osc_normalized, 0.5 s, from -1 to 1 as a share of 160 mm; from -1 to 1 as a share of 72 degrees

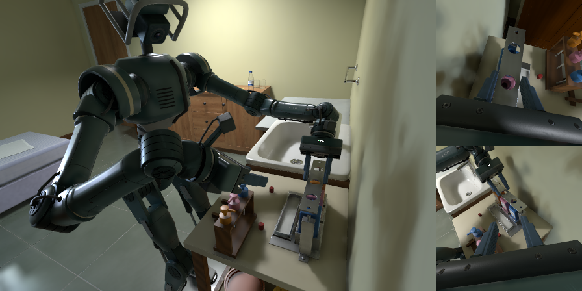R 500 -258 285, 42 73 -53, 87 -50 0, 43. L 605 -31 164, 0 -72 -69, -100 0 0, 41. Base. Camera 642 -641 546, -45 79 -42, 88 46 -8

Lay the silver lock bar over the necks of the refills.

[0.000, 0.000, 0.000, 0.000, 0.000, 0.000, 0.23, 0.012, 0.001, -0.022, -0.002, 0.003, -0.002, 0.42, 0.000, 0.000, 0.000]
